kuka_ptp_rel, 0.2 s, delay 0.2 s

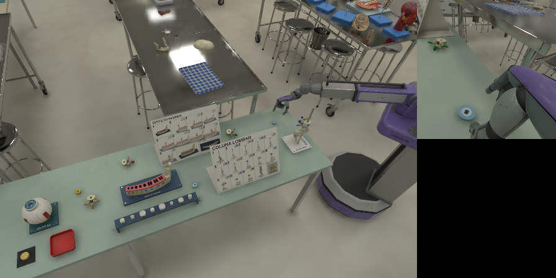R joints -22 81 174 20 -41 12, 736 370 84, -10 45 -89, 99 16 -3, 35, tips 15 11 122, 15 84 123, 6 36 87, -9 32 78, -18 32 71. Torso joints 606. Base. Camera 346 1793 1390, 37 -53 -76, -80 -60 3

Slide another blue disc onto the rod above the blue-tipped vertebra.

PTP_REL {A1 -0.72, A2 -1.75, A3 9.1, A4 0.21, A5 1.86, A6 -0.12}
GRIP(34.8)
